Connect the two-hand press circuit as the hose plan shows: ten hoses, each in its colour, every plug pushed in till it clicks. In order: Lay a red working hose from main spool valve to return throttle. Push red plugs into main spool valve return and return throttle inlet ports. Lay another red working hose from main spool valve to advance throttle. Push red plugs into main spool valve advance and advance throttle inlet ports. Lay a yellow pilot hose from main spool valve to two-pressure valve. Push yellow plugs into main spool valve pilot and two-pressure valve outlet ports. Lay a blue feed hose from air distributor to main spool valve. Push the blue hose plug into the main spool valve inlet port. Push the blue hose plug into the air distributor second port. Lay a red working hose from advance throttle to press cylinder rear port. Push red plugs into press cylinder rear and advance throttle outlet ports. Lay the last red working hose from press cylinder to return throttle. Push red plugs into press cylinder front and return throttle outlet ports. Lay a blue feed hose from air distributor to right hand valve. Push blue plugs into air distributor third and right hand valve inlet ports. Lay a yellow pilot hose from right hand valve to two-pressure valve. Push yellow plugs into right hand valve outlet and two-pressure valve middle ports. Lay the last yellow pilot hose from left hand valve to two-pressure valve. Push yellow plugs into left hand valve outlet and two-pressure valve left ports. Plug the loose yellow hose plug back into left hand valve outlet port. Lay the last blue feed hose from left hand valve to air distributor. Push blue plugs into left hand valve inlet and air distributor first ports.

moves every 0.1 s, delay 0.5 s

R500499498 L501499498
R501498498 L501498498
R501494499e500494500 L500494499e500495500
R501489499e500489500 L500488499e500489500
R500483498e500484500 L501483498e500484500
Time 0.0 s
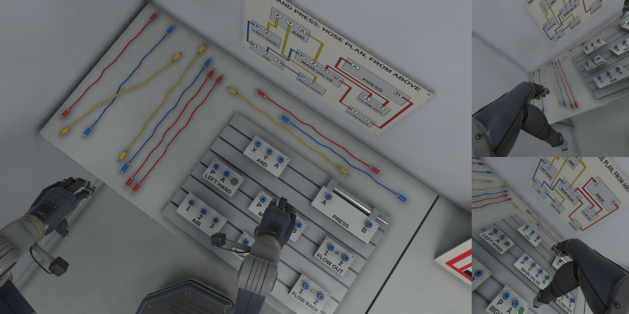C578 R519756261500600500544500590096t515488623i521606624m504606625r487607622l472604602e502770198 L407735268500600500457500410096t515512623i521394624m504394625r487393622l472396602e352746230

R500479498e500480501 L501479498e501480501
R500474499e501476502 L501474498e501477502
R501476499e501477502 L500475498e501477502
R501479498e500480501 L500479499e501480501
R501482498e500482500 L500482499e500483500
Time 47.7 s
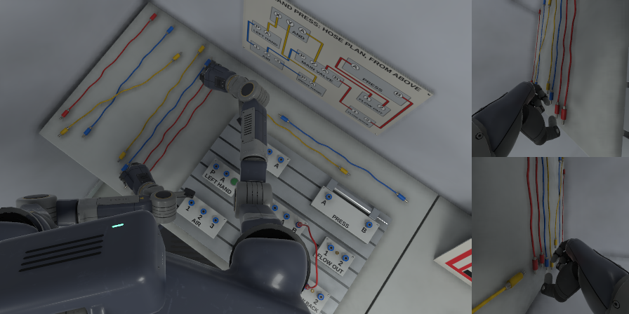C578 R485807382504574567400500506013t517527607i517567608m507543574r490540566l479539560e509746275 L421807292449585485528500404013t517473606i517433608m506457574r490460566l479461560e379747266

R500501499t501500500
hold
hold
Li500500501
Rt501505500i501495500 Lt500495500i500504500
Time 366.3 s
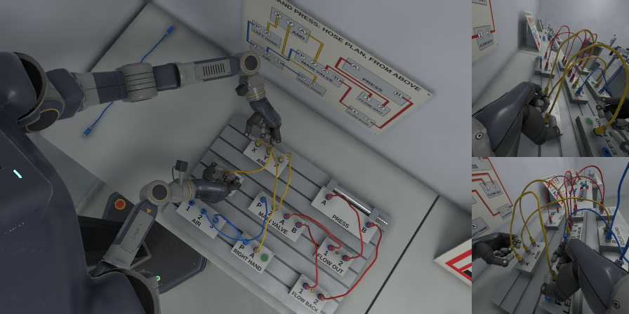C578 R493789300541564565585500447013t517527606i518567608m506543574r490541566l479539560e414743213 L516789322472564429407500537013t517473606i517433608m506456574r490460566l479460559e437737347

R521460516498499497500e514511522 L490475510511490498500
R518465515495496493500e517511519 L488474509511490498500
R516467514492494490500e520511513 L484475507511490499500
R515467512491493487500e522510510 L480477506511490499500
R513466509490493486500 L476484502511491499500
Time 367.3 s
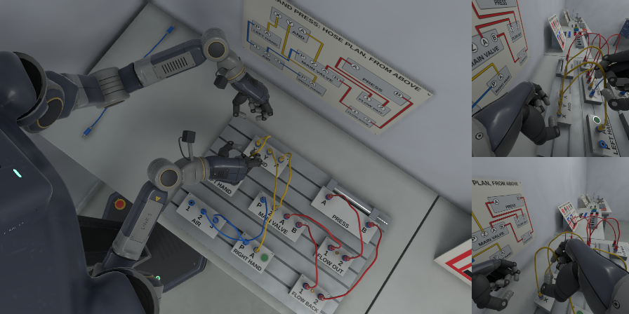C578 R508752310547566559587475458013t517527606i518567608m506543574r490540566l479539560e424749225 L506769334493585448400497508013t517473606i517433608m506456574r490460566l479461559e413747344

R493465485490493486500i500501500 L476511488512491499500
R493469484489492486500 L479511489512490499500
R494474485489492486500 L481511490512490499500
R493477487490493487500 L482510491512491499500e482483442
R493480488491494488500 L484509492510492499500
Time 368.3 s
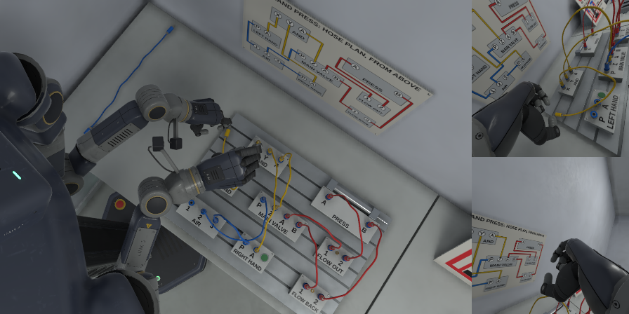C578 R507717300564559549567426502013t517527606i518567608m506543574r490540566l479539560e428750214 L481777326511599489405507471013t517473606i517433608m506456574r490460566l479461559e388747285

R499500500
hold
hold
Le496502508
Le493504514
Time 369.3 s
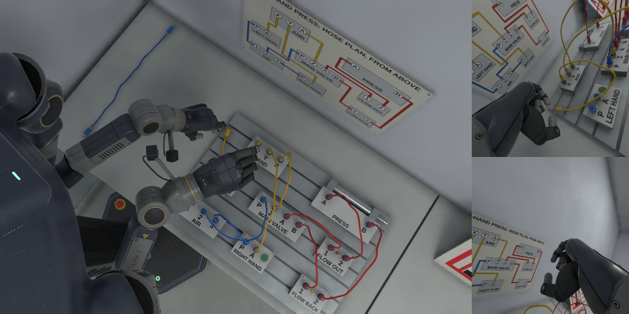C578 R506714298566557549562422508013t517527606i518567608m506543574r490540566l479539560e426748212 L479778325511599495406508468013t517473606i517433608m506456574r490460566l479461559e382745284

B500500505
B499500513
B498500523
B498500531
B498500539
B497500546
B497501553
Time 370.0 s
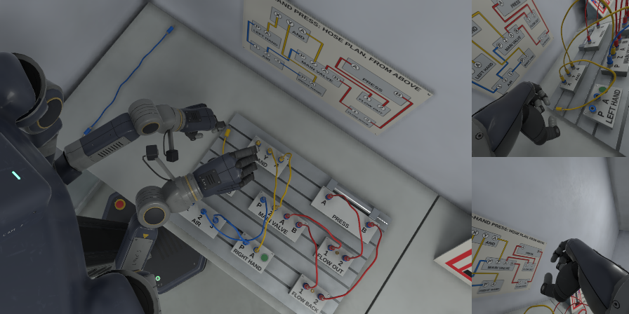C578 R506714300565557550562422508013t517527606i518567608m506543574r490540566l479539560e426748213 L478778326511599495406508467013t517473606i517433608m506456574r490460566l479461559e381746285

B497501560
B496500565
B495500570
B495500574
B495500577
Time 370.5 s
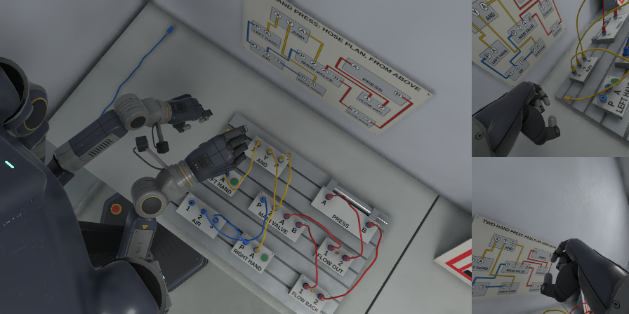C578 R498714312557557559560422517013t517527606i518567608m506543574r490540566l479539560e432748215 L467778335511599496412508453013t517473606i517433608m506456574r490460566l479461559e376746280

B495500579
B495500580
B496500580
B496501579
B495501576
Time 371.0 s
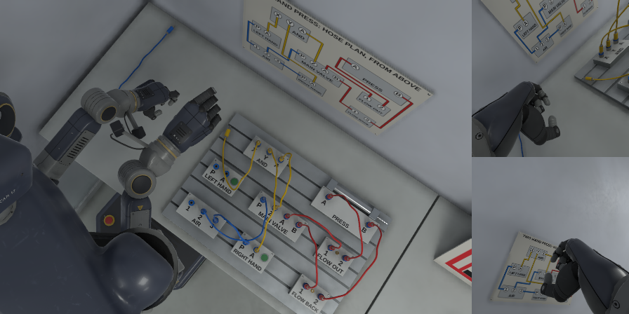C578 R479714333540557572554422533013t517527606i518567608m506543574r490540566l479539560e441748222 L443778346512599499427508432013t517473606i517433608m506456574r490460566l479461559e370746268

B495500573
B496500570
B496500566
B496500560
B497500554
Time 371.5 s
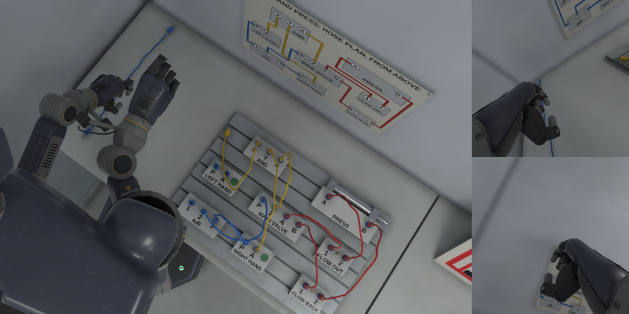C578 R451714349516557580541422547013t517527606i518567608m506543574r490540566l479539560e449748232 L412778351512599503452508413013t517473606i517433608m506456574r490460566l479461559e366746254

B497501547
B497501539
B498500531
B499500523
B499500514
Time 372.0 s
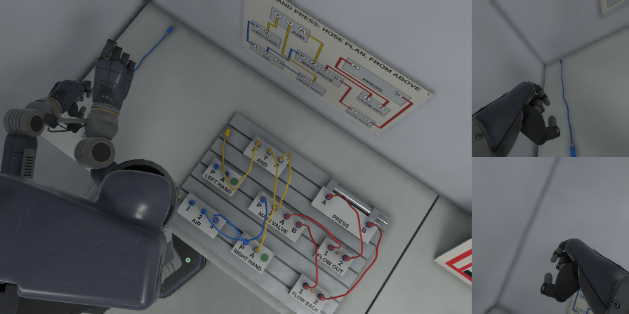C578 R425714355495557582528422556013t517527606i518567608m506543574r490540566l479539560e453748241 L387778347511599506475508403013t517473606i517433608m506456574r490460566l479461559e367746243

hold
hold
hold
hold
R504508507498498495500 L502502500499497503500
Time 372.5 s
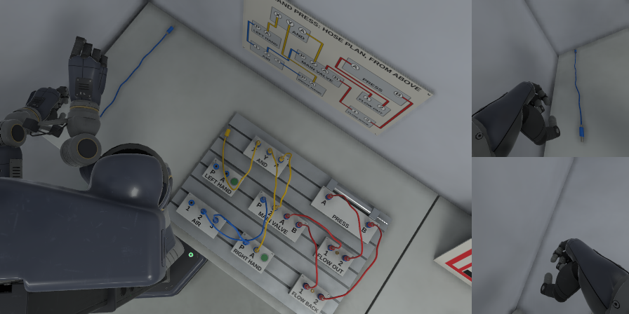C578 R411714356485557581520422559013t517527606i518567608m506543574r490540566l479539560e454748246 L375778343510599507488508401013t517473606i517433608m506456574r490460566l479461559e368746238

R508516516497496490500 L504504501497493506500
R512522522496495488500 L506506503496491508500
R515527526495494486500 L507506504495490509500
R516530529495493485500 L506506504495489510500
R516532531495493485500 L506507503495489510500
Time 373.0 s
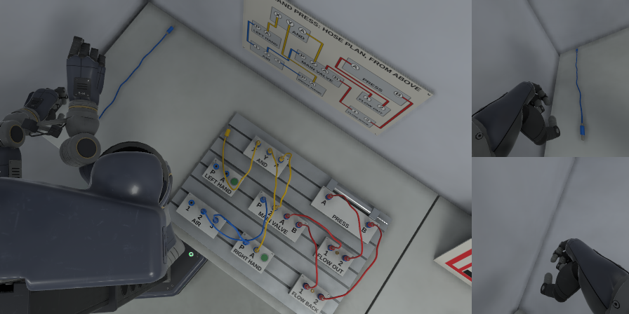C578 R412716357485559580517422561013t517527606i518567608m506543574r490540566l479539560e453748246 L375779343508599507490508401013t517473606i517433608m506456574r490460566l479461559e369746238

R516532531495493485500 L507507503495489510500e489510526
R516532531495494485500 L506508503495489510500
R515531529495494486500 L504510502496489510500e503505523
R515530528495494487500 L505510501496489509500e528496510
R515530528495493486500 L508509502496490509500
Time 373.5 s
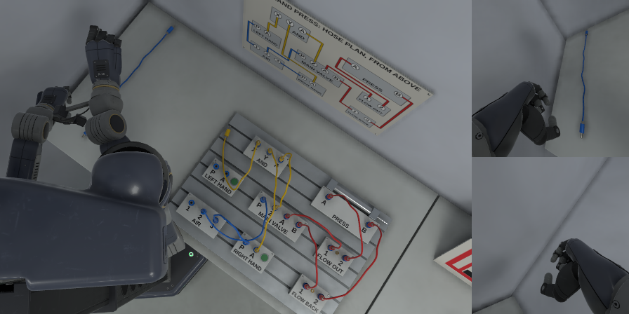C578 R420732372494568573489427568013t517527606i518567608m506543574r490540566l479539560e455751254 L378782344490599497509498400013t517473606i517433608m506456574r490460566l479461559e366750246

R516531529495493485500 L508510502496490510500
R516532531495494485500 L506511501496489510500
R516533531495494485500 L505511500495489509500
R515533531495493485500 L504511498495489509500
R515532530495493485500 L503510497496489510500
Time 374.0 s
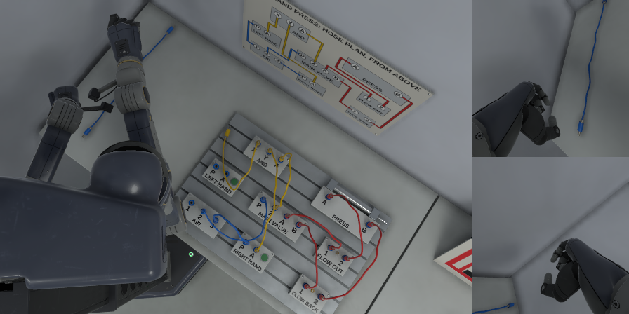C578 R429750389505576565462441571013t517527606i518567608m506543574r490540566l479539560e456754268 L380788346473595484531493405013t517473606i517433608m506456574r490460566l479461559e373750256

R515532530496493485500 L501509495496489510500
R515532530495493485500 L501508494495489510500
R515532530495494485500 L500507494495489510500
R513533529495494485500 L499506495496489510500
R511533526495493485500 L498506494496489510500
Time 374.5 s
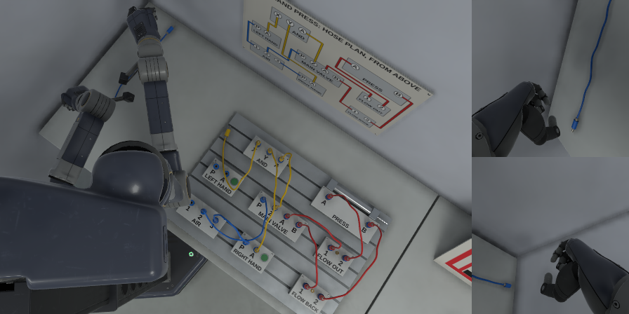C578 R439768407519578559439463570013t517527606i518567608m506543574r490540566l479539560e459754285 L383794345461587469552493415013t517473606i517433608m506456574r490460566l479461559e390743264

R508531522496493486500 L498505493495489509500e513487525
R503528513497495490500 L498504492496492506500e511488517
R497524503498497494500 L498504490498496504500e505494505
R494517495 L496504488e502499496
R491510491 L496503487e501501491
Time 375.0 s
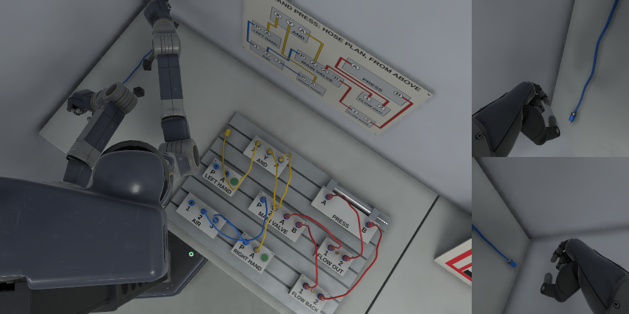C578 R448787424535577554424489564013t517527606i518567608m506543574r490540566l479539560e464748305 L383797342454575452570498428013t517473606i517433608m506456574r490460566l479461559e397738276

R493504492 L496502490e500500494
L498501496e500500499
hold
R499500500
hold
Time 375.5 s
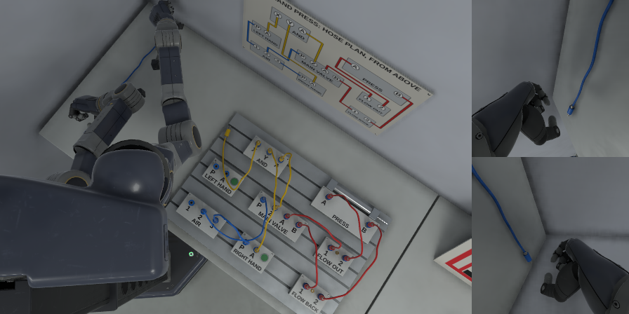C578 R448799426540574554420500560013t517527606i518567608m506543574r490540566l479539560e464746310 L382799337452569446575500434013t517473606i517433608m506456574r490460566l479461559e400735277

hold
hold
hold
R499499499
R498499499 L498500498
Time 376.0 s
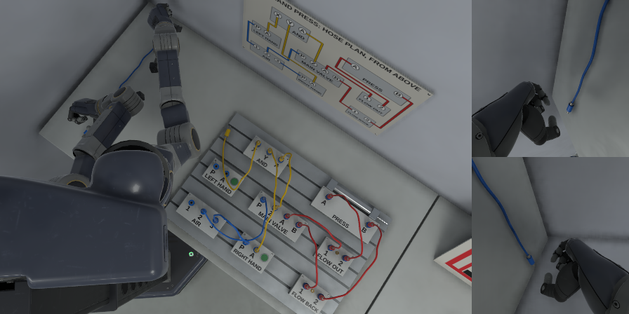C578 R447800426540575554420500560013t517527606i518567608m506543574r490540566l479539560e463746310 L381800336452569446575500434013t517473606i517433608m506456574r490460566l479461559e400735276

hold
hold
R495507498500501500500 L498509499500498500500
R492516497500502500500 L496517500500496500500
R492520498500502499500 L495518501500496500500e511485518
R493521498 L498511500e516481513
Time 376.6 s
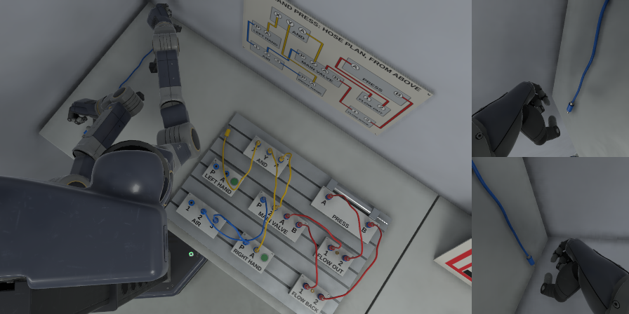C578 R447800425540574554420500560013t517527606i518567608m506543574r490540566l479539560e463746310 L381800336452569446575500434013t517473606i517433608m506456574r490460566l479461559e400735276

R495515498501501500500 Le508490505
R498506497
R498500498500500500500 L500499498
hold
R499499499 L499500499
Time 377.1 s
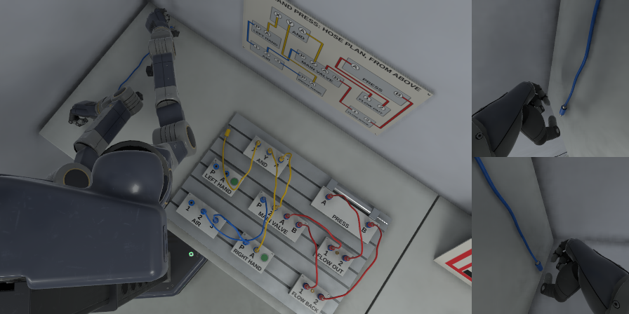C578 R444809425542574552421501562013t517527606i518567608m506543574r490540566l479539560e460745311 L380807336455569443578500438013t517473606i517433608m506456574r490460566l479461559e404731282

R499494498 L499497500
R497484496 L501491501
R496473495 L502484501
R496464496500500501500 L501479499
R496456498498500503500 L501474496
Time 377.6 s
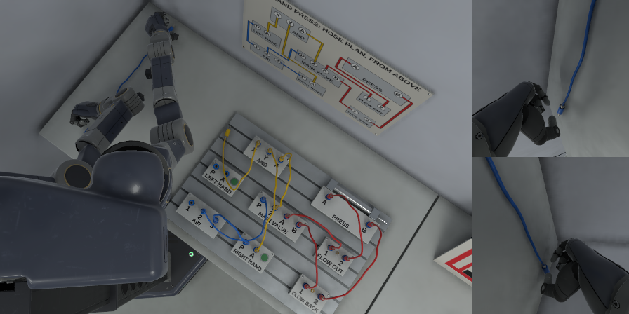C578 R443810425542574552422500562013t517527606i518567608m506543574r490540566l479539560e459745312 L380807336455569444578500438013t517473606i517433608m506456574r490460566l479461559e404730282

R497450501496500506500 L501470494
R497447500496499508500 L500470491500501500500
R498446497496499508500 L500471489500502500500
R499449488495500508500 L499473489501504500500
R500454476495500509500 L498475489502509501500
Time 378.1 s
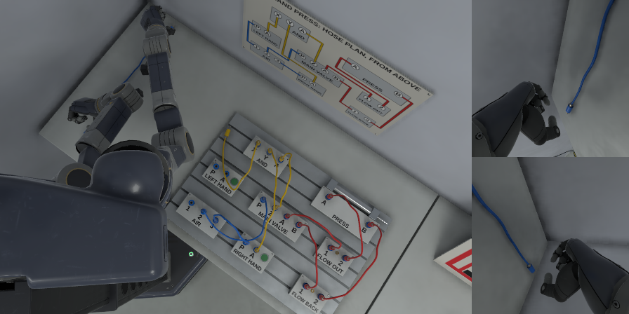C578 R441795423540576552422499562013t517527606i518567608m506543574r490540566l479539560e460747307 L381797336455569444578500438013t517473606i517433608m506456574r490460566l479461559e407728278

R502462465495499509500 L495478489502512501500
R504471456495499508500 L491480490502513501500
R505478452495500508500 L487482493502513501500
R505483450495500509500 L484486496502513501500
R504489461496500507500 L486491498501509501500e485510483
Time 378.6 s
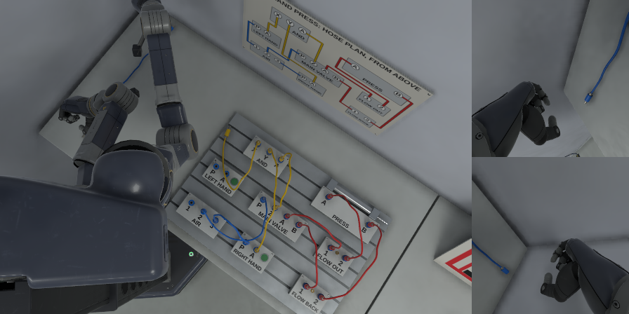C578 R440767418526585545422491562013t517527606i518567608m506543574r490540566l479539560e463747308 L381782331451570449573501432013t517473606i517433608m506456574r490460566l479461559e409726264

R501496482497500503500 L493496498500504500500e482516496
Le478521504
Le477522508
R499500499 L499500500e477520510
R500499496 Le477518510
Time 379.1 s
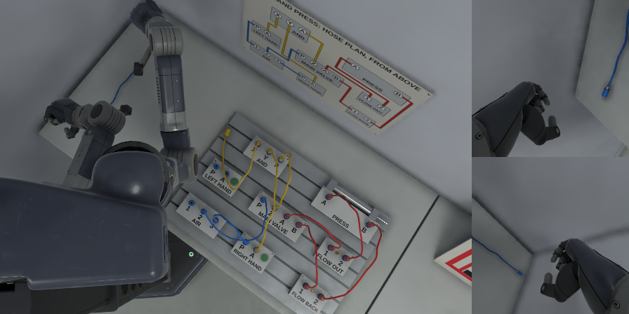C578 R443755394512591539423484561013t517527606i518567608m506543574r490540566l479539560e462752295 L375773329440571464556505417013t517473606i517433608m506456574r490460566l479461559e403730249

R502494480499500503500 L492498497501504500500
R504488461497499506500 L484496498502510501500e469516492
R505485450496499508500 L481495499502513501500e462516491
R505485448495500508500 L481497499502513500500
R505485449495500508500 L482499500502513500500
